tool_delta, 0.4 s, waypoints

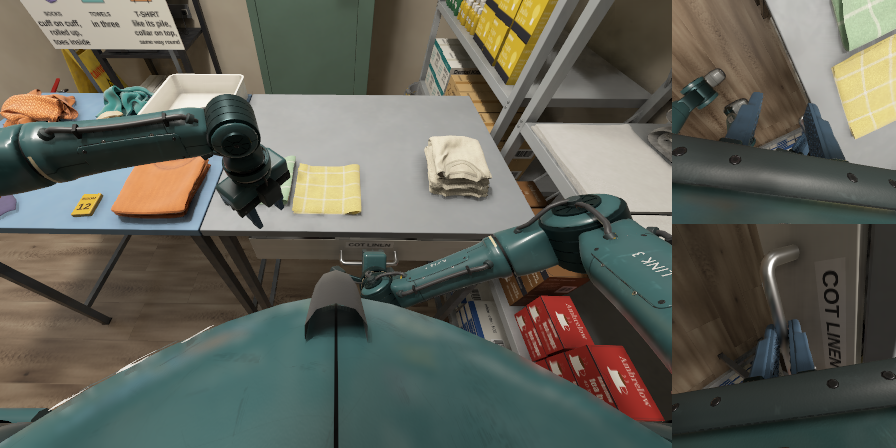R 81 611 339, -1 70 72, 0 -72 70, 12. L -133 411 341, 0 99 14, 64 -10 76, 45. Base. Head 0 53. Camera 1346, 0 80 61, 100 0 0

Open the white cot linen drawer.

R502390386546500499494 L500500499500500500500 B500500500
